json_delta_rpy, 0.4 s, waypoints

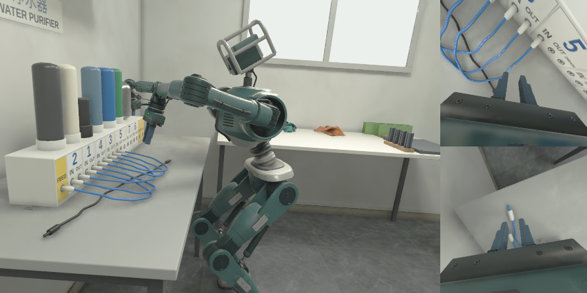R 499 -560 82, -1 -1 -100, -89 45 1, 23. L 458 11 96, 26 2 -96, 19 -98 3, 23. Base. Camera 566 1182 363, -33 -91 -23, -94 33 7

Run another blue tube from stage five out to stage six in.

{"right": {"position": {"x": -0.7, "y": 0.6, "z": 0.3}}, "left": {"position": {"x": 0.2, "y": 0.4, "z": -0.2}}, "base": {"forward": -1.4, "left": -11.0, "turn_left": 0.6}}
